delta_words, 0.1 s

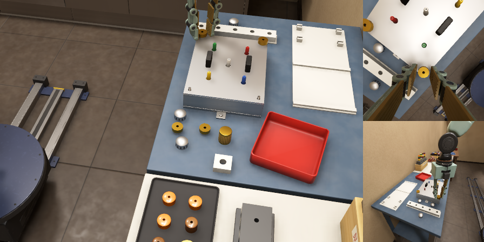R 67 701 984, 0 100 0, -93 0 -38, 35. Camera 782, 1 74 67, 100 -1 0

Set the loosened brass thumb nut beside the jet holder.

R right 0 cw 20
